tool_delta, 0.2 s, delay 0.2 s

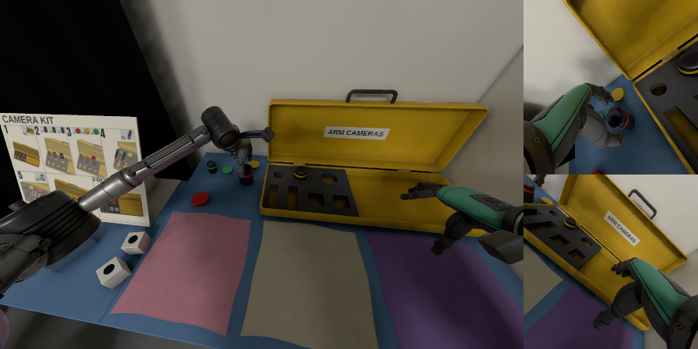R 331 339 204, -2 98 21, -2 -21 98, 96, tips 15 -12 123, 21 106 124, 4 106 125, -13 107 122, -28 104 102. L -67 370 437, -1 100 0, -13 0 -99, 68, tips 15 -5 124, 23 -88 126, 6 -88 125, -10 -40 66, -22 -39 59. Base. Head 8 30. Camera 1207, -2 69 73, 100 3 0

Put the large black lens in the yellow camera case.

Rt500500500i500500500r500500500 L500500504500501500501t500500500i500500500m500500500r500500499l500499500 B500500500 E500500
